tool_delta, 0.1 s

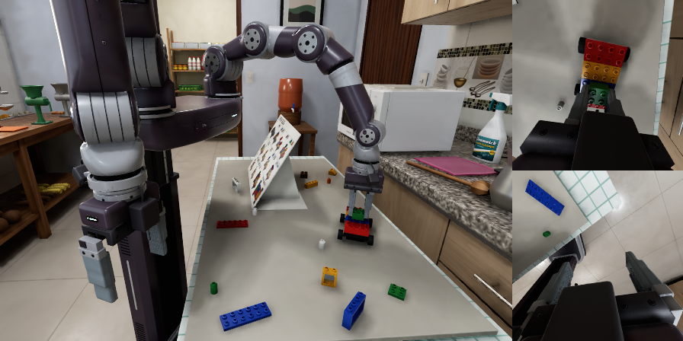R -179 277 334, 0 100 0, -35 0 -94, 94. L 292 371 684, 0 100 0, 94 0 -34, 31. Base. Camera 1262, 0 34 94, 100 -1 0

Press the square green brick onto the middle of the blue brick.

R500500500 L500500502500500500491 B500500500
